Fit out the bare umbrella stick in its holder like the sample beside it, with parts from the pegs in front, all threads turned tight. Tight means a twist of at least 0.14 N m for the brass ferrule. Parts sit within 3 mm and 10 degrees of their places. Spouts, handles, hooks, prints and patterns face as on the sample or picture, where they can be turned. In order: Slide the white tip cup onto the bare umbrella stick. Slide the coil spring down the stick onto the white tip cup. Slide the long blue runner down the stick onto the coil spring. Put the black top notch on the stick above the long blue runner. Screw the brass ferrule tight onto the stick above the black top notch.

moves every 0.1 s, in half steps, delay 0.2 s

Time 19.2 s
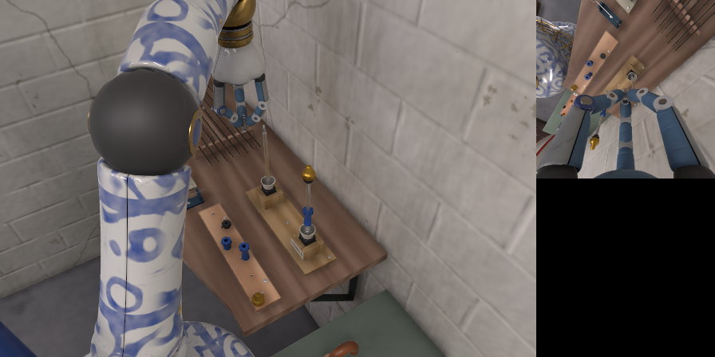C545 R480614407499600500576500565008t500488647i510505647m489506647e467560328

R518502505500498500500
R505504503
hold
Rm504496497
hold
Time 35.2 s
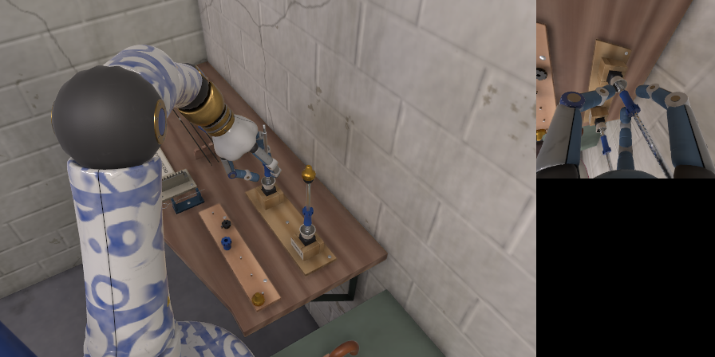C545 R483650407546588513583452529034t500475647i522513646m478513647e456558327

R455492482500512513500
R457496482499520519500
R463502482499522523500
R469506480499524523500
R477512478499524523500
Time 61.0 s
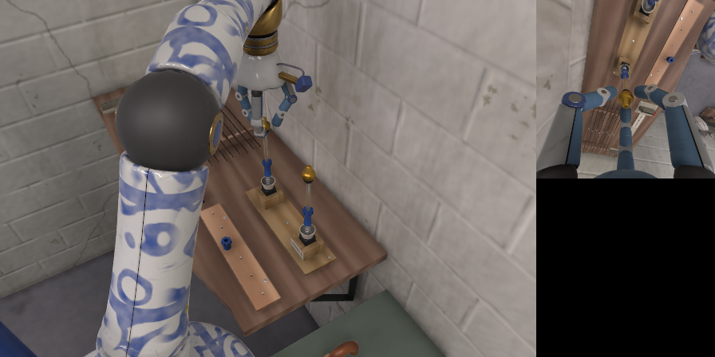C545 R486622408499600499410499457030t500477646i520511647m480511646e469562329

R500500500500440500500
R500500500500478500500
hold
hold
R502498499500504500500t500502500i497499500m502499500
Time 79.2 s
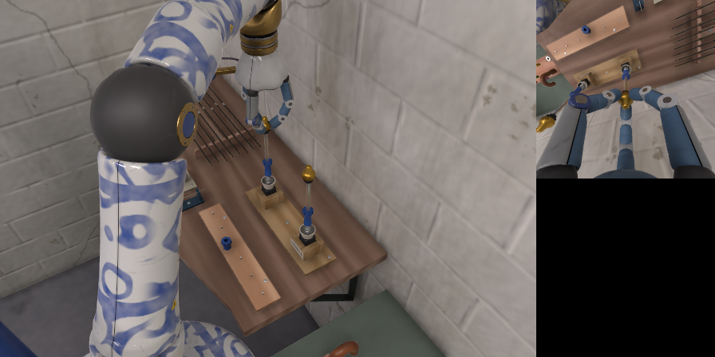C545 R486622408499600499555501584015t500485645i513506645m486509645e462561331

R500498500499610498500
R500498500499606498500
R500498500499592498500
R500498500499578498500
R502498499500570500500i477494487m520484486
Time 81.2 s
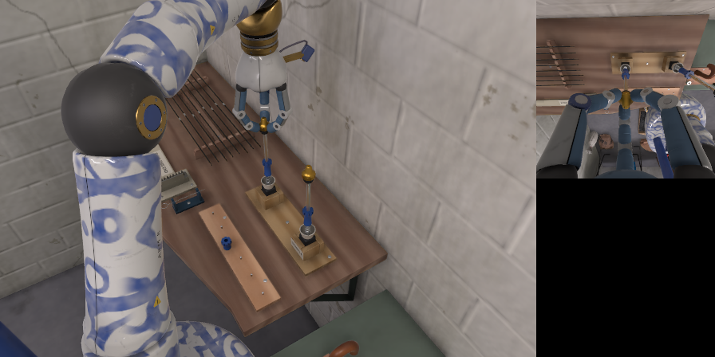C545 R486622408499600499497499400015t500485645i512509645m485507646e455562334

R499498498500484500500t500499500i501500500m499500500
R499498498500468500500t500498500i501501500m499500500
R500498500500440500500t500498499i501501499m499501499
R500498500501414502500t500498499i502501499m498502499
R500500500501402502500t500498500
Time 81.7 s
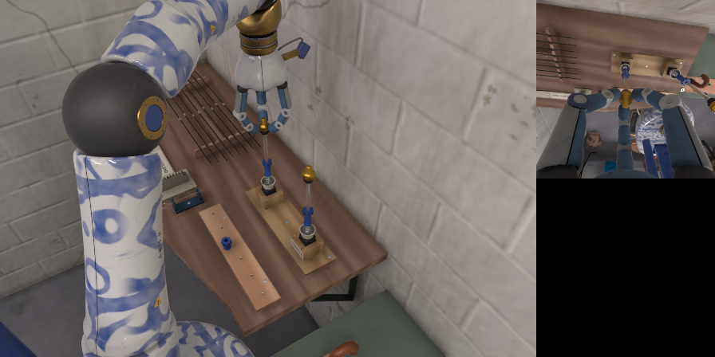C545 R486622408499600499517499401020t500483646i514511646m483507646e456561334

R500500500502398501500
R500500500501398502500t500498501i503501501m499502501
R500500500501400502500t500497501i503500501m499502501
R500500500501400502500i503500501
R499500498501398502500
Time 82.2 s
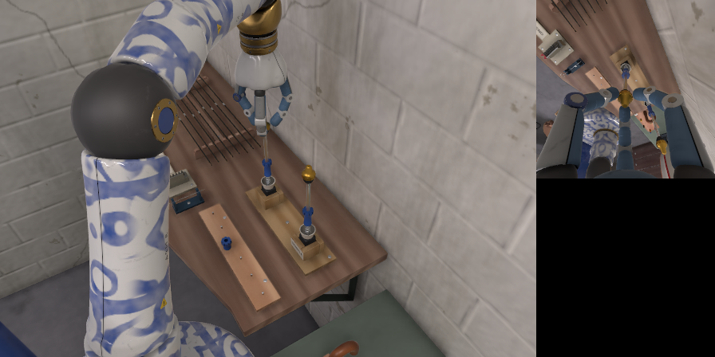C545 R486622408499600499589500454025t500480646i517512646m481510646e458561333

R500500500501400502500m500501500
R500500500501400502500
R500500500501398502500
R500500500502398501500t500499500i501500500
R502500499502400501500
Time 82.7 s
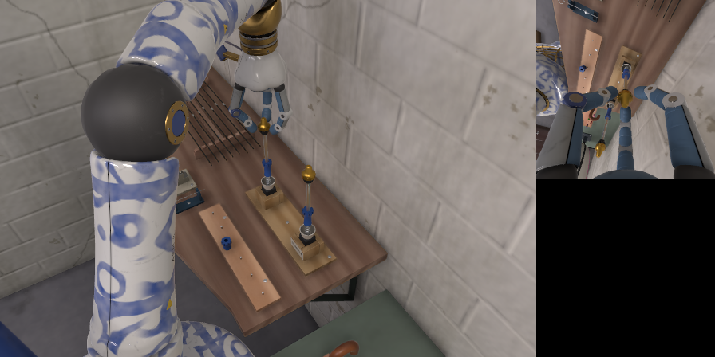C545 R486622408499600499584501555028t500478646i519511646m481511646e461561331

R500498500501400502500
R500498500501400502500
R500500500501400502500
R500500500501398502500
R500500500501406502500
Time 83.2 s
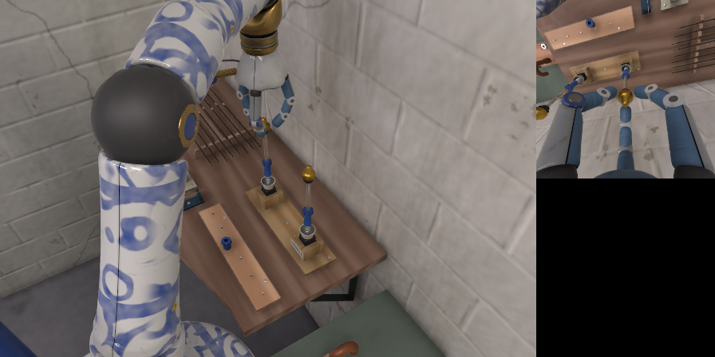C545 R486622408499600499504501600029t500477646i520511646m481511646e464561330

R500500500500442500500
R500500500500480500500
hold
R500500500500500500500
Rt500502500i498499500m502499500
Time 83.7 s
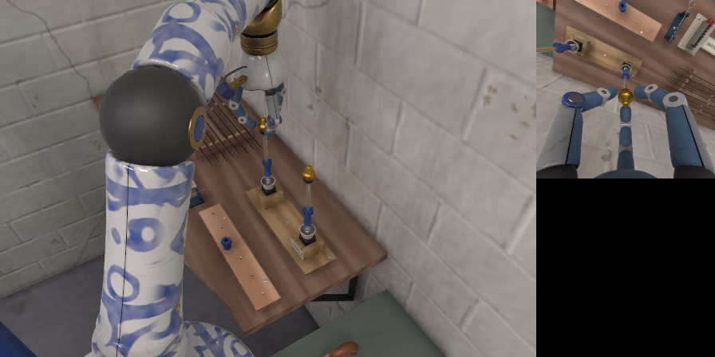C545 R486622408499600499460500592030t500477646i520511646m481511646e465561330

R499500498500502500500t500504500i496498500m504498500
R499500496500506500500
R498500499500506500500t500504500i496498500m504498500
R500500500500506500500t500504500i496498500m504497500
R500500500500506500500t500504500i496498500
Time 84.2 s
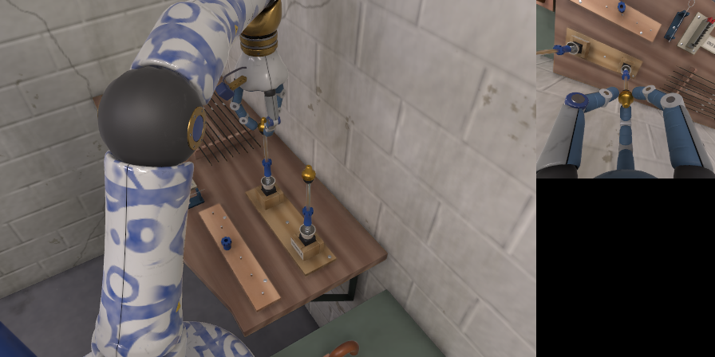C545 R486622407499600499462501593022t500481646i517510646m484510646e465561330

R500498500500506500500t500502499i497498498m504498498
R500500500500516500500t500508496i488493493m513493493
R500500500500530500500t500515491i480488486m521488486
R499498498499548498500t500518490i477488485m522487484
R499498498499564498500t500517491m521486486
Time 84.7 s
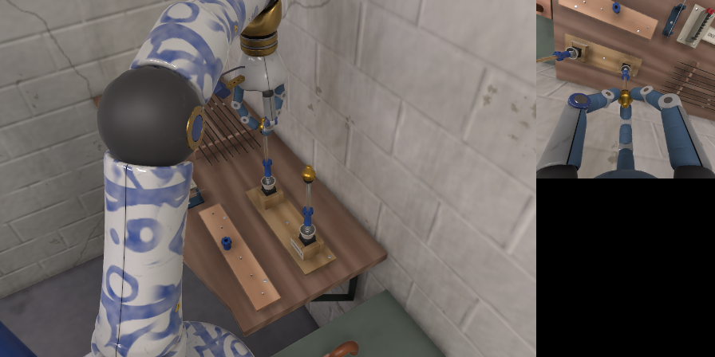C545 R486622408499600499473501596017t500483646i514508646m487509646e465561330

R500498500499572498500i478489486m519486486
R500498500500572500500
R500498500500572500500
R500498500499574498500
R500498500499574498500m518485487
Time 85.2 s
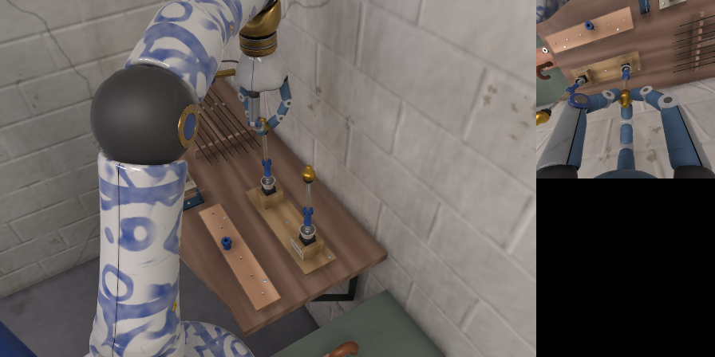C545 R486622407499600499540501592015t500484645i514507645m488509645e463561330

R500498500499572498500
R500498500500572500500
R499498498500574500500
R499498498499574498500
R500498500499572498500
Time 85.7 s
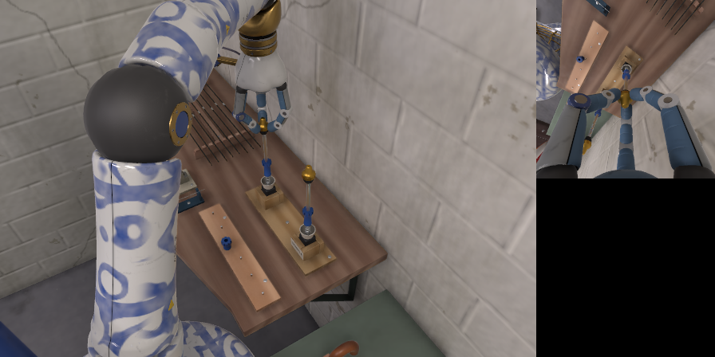C545 R486622407499600499589501545015t500484645i514507645m488509645e461561331

R500498500499572498500
R500498500499574498500i478490487m518484487
R500498500500574500500e487500506
R499498498500574500500
R498498499499572498500
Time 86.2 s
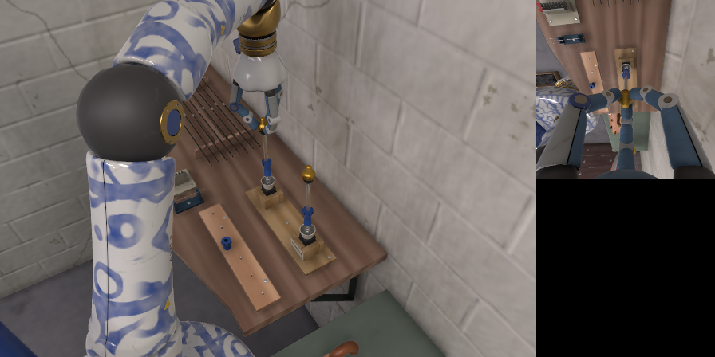C545 R486622408499600499597501478015t500484645i514507645m488509645e459561332

R500498500499570498500m516482487
R500498500500554500500
R500498500500534500500
R500500500500486500500i476492486m515481487
hold
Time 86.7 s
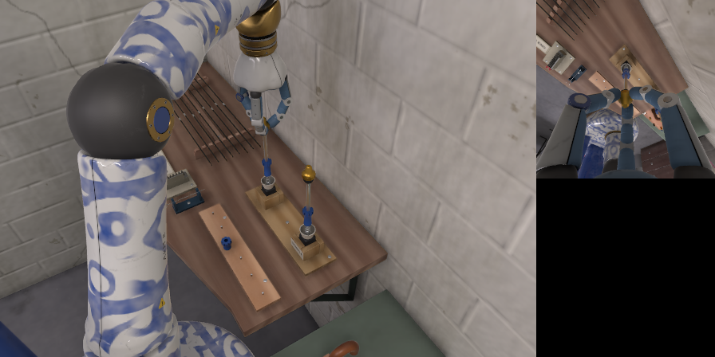C545 R486622407499600500572500431015t500484646i515506645m489510645e457561332

hold
hold
hold
R500498500500516500500t501518490m516480486
R500498500500534500500
R500500500499540498500
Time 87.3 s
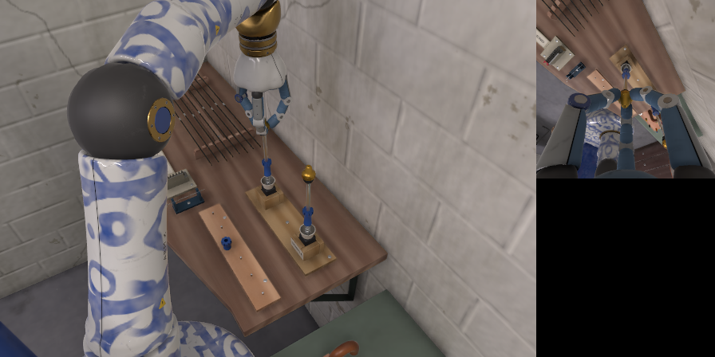C545 R486622408499600500579500438015t500484646i514507645m488509646e458561332

R500500500499540498500
R500498500500538500500
R500498500500538500500t501518490m515479486
R500500500500496500500
hold
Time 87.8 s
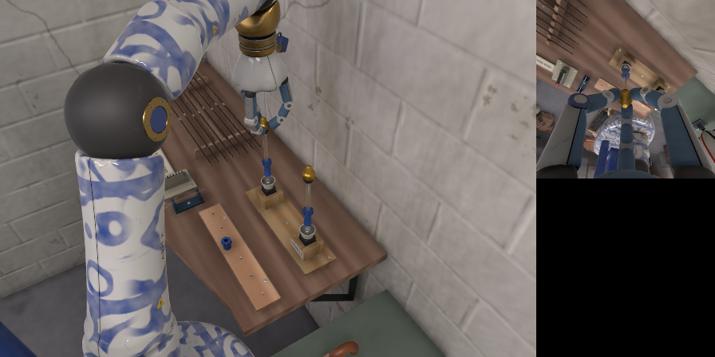C545 R486622408499600500552500415015t500484646i514507645m489509645e457561332

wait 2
Rt501519490m515479486
R500500500500502500500
R500500500500514500500
R500498500500528500500
R500500500500536500500t501519489m514478485
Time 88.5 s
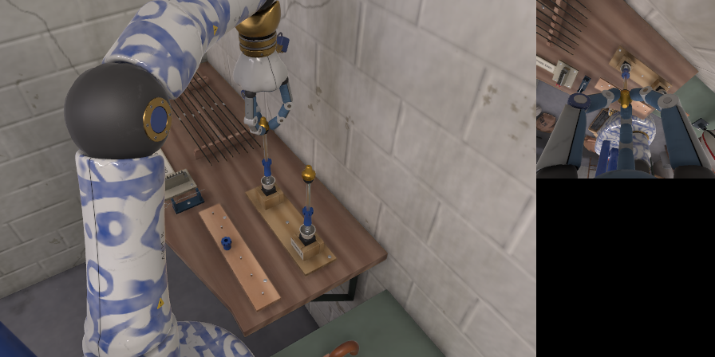C545 R486622408499600500556500417015t500483646i513507645m488508645e457561332

R500500500500492500500
hold
hold
hold
hold
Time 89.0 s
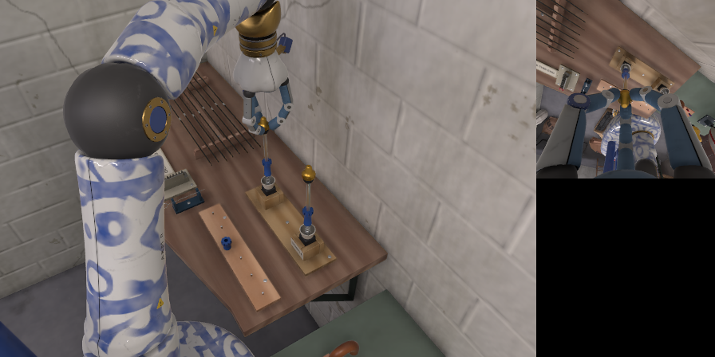C545 R486622407499600500552500415015t500483646i513507645m488507645e457561332

R500500500500516500500
R500500500500530500500
R500500500500536500500
R500500500500536500500t501519489m514480486
R500498500500528500500t501516491i475489484m516495491
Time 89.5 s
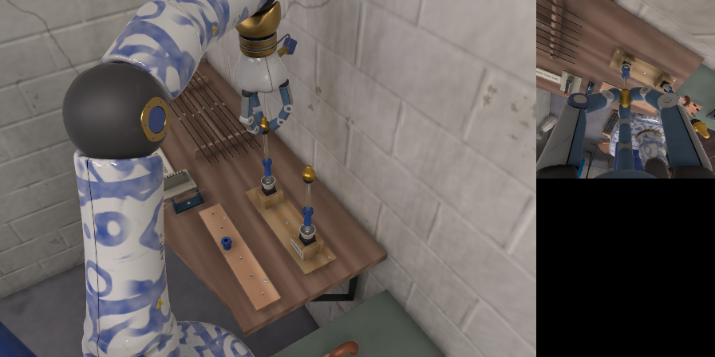C545 R486622408499600500537500407014t500486644i515508646m486497643e456561332

R496498499498518501500t500508496i482487487m517505494
R495498497498512501500t500508497i484487488
R495500497500510500500m518505494
R495500497500512500500t500508496i483488488
R495500497500510500500t500509495i482488488m519504492
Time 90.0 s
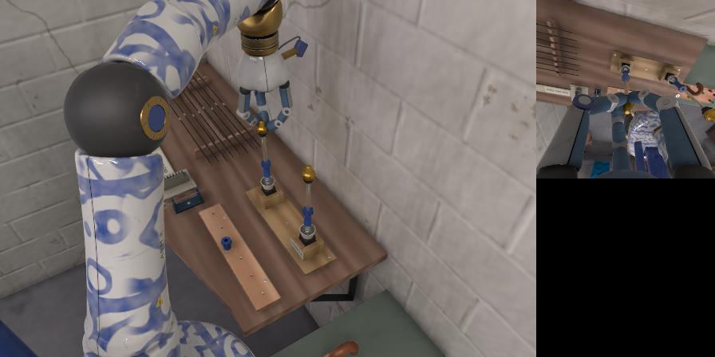C545 R487622408500600500519500402005t500493641i508507644m490491639e456561333

R495502497498506501500m520504492
hold
R493502498t500508496m519504493
Rt500507496i483490489m518504493
R500500500500500500500t500506497i484491490m517505494
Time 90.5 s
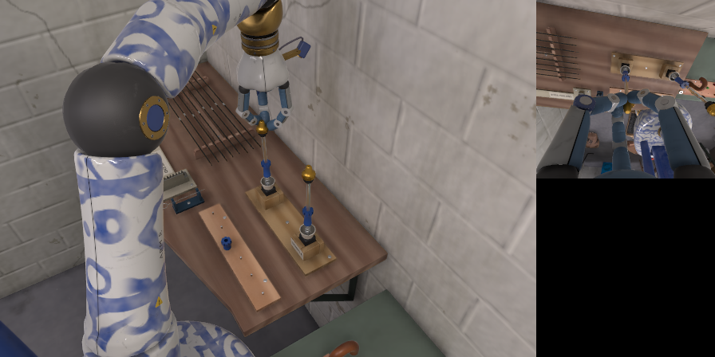C545 R487622408500600500513500401004t500494642i508506644m490491640e456561333

hold
R498500499t500507497m518505494
hold
R500500500500500500500t500504498i489493493m515506496
Rt500500501i494496497m511508499
Rt500496502i499498499m506511502
Rt500496502m505511502
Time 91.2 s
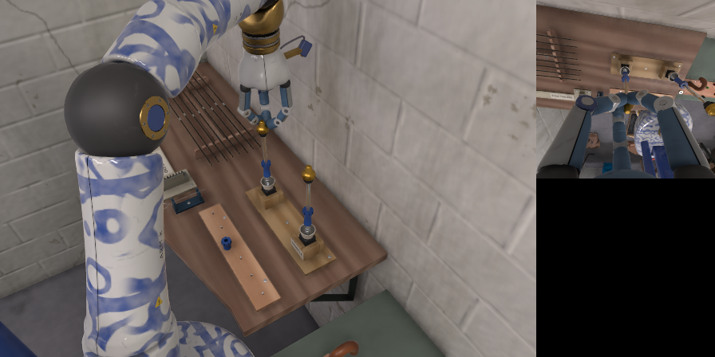C545 R487621408500600500512500401003t500493643i507505644m489492642e456561333

Ri498497499m504508502
R495502497500496500500t500496501i499498499m502509502
R490506495500494500500t500490502i506502501m496513504
R490506495501492502500t500483503i512507502m489518505
R493504498499492502500t500483503i512508502m486520506
R498504499498494501500i510509502m487518505
R501502498500494500500i506504501m490515503
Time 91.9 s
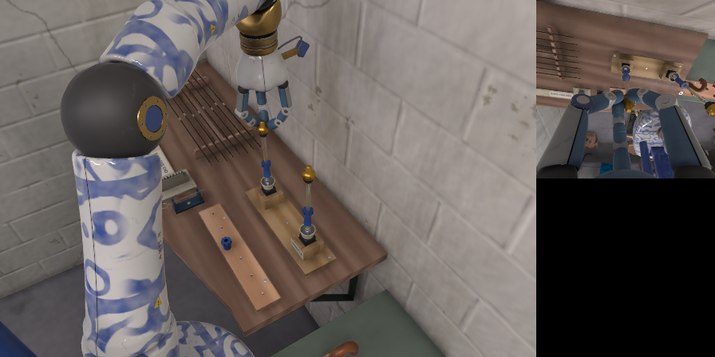C545 R486622408499600501516501401018t500481646i515507646m485497643e456561333

R499500498500486500500t500499500i502501500m498506500
R500500500500476500500m502501500
R500500500500454500500
R500500500500428500500m503498500
R500500500500414500500t500501500
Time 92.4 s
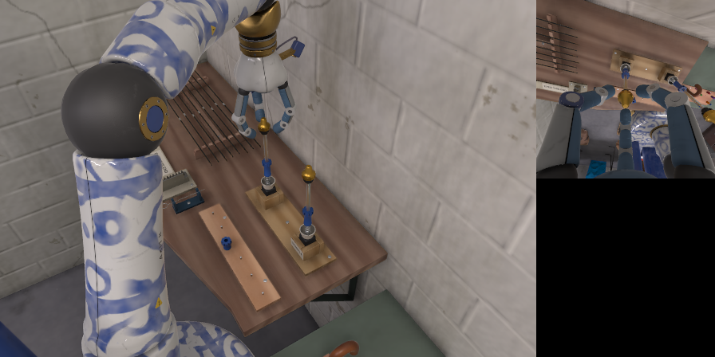C545 R486622408499600500527500404037t500474646i522513647m475515647e456561333

R500500500501410502500
R500500500501410502500
R502500499502410501500
R500498500502432501500
R500498500500470500500
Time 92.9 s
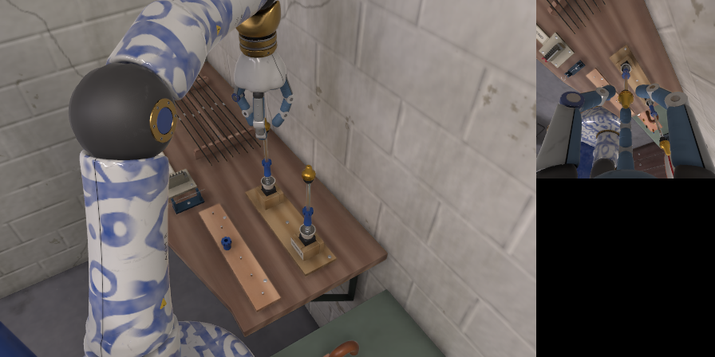C545 R486622408499600500591500458035t500475646i522512646m478513647e459561331

hold
R499500498500500500500
hold
Rm501500500
Rt500506500i495497500m506497500
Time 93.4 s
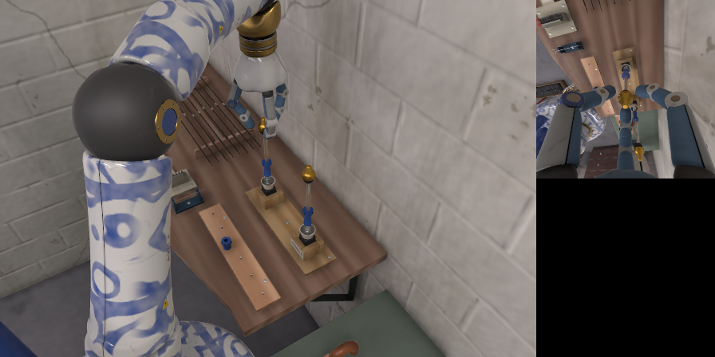C545 R486622407499600500598501479034t500475646i522512646m478513647e459560331

R500500500500502500500t500511500i490495500m510494500
Rt500503499i495497498m505497498
R501498502500504500500t500510496i487492494m513492493
Rt500502499i497498499m503498499
R500498500500502500500t500510496i489494495m511494495
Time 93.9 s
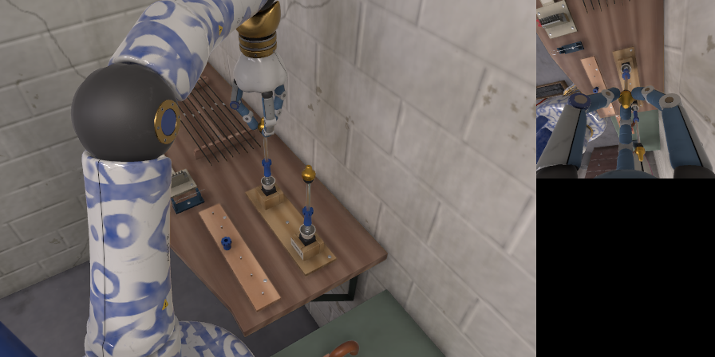C545 R486622408499600500597501477019t500482646i515508645m486508645e459561331

R500498500500502500500t500517493i481489489m519489489
Rt500520490i476486484m524486484
hold
hold
Rm522488485
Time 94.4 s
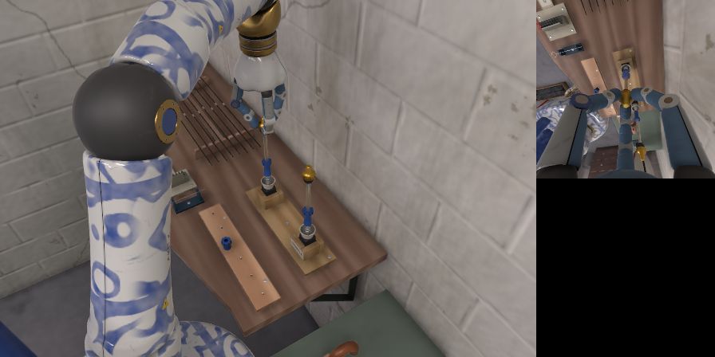C545 R486622408499600500597501476015t500485646i514508646m487507645e459561332

R500500500500504500500
R500500500500518500500
R499498498500532500500
R499498498500538500500
R500498500500540500500
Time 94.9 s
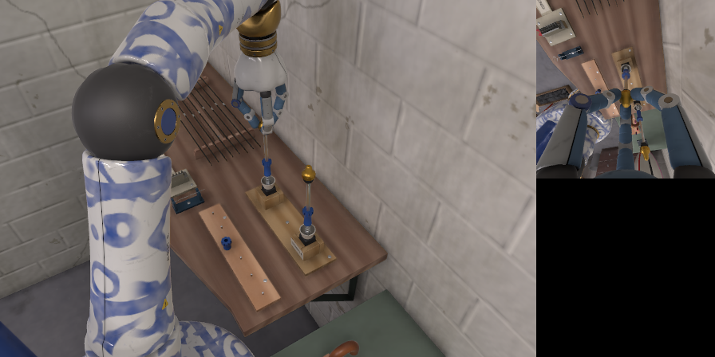C545 R486622408499600500593501463015t500485646i515507646m488508645e459561331

R500498500500540500500
R500500500500540500500i473490484m518486487
R500500500498540499500
R500498500498538499500i471493484m515483488
R500498500500528500500i470494483
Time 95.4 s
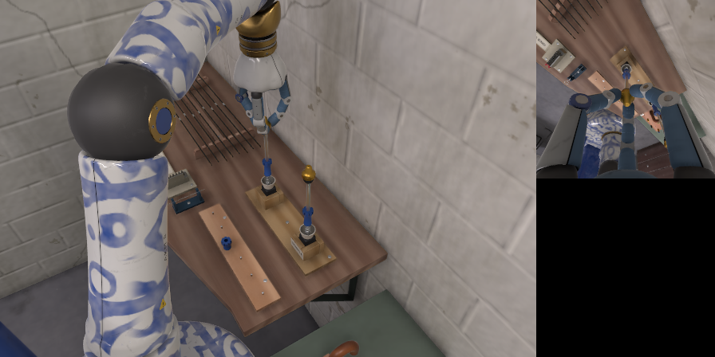C545 R486622408499600500576501435016t500485646i518504646m492510645e458561332

R502498499500518500500t501518490i471496484m516479486
R500500500500514500500
R500500500500512500500t501517490i472498484m516477484
R500498500500512500500
R500498500500514500500t501517490i471499484m516476484
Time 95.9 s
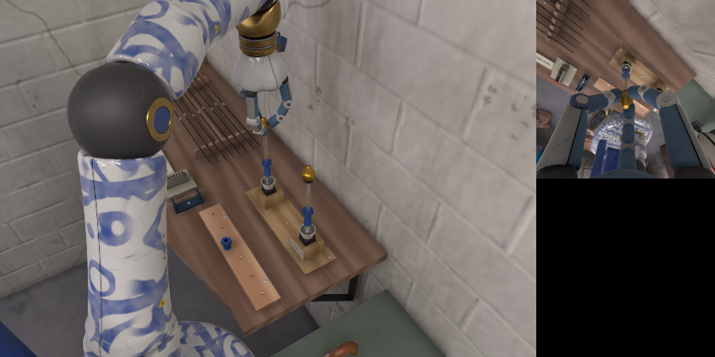C545 R486622408499600500559500420015t500485645i515503645m490512646e457561332

R500498500500514500500
R500498500500514500500t501517491i471501485m515474484
R500500500500500500500
Rt501517491i471503485m514472484
hold
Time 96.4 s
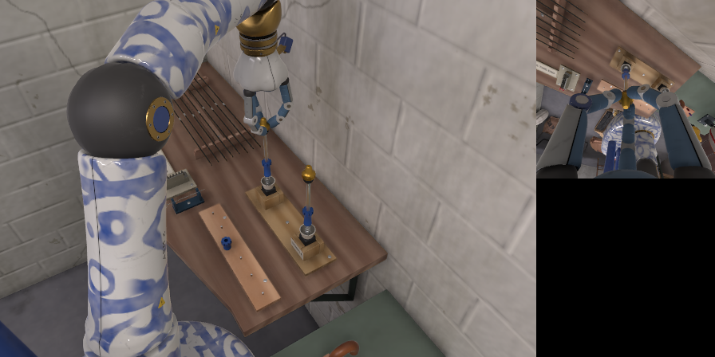C545 R486622408499600500553500415014t500485645i514503645m490512646e457561333

Rt501517490i470503484m514471483
Rt501517491i470504485
Rt501516491i472502485m515473483
Rt501508496i486500494m510487493
R499498498500506500500t500499500i501499500m502501500
